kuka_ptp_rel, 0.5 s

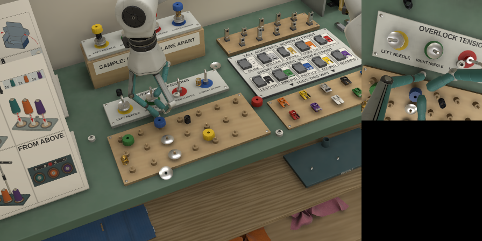R joints 43 104 -67 86 -77 66 -12, 320 -659 13, 0 0 -100, -99 12 0, 9, tips 0 1 199, 14 8 146, -14 8 146. Torso joints 349. Base. Camera 368 112 732, -10 -71 -70, -97 22 -9

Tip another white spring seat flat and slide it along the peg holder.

PTP_REL {A1 0.06, A2 0.08, A3 0.48, A4 -0.15, A5 0.02, A6 0.58, A7 -0.10}
GRIP(8.2)
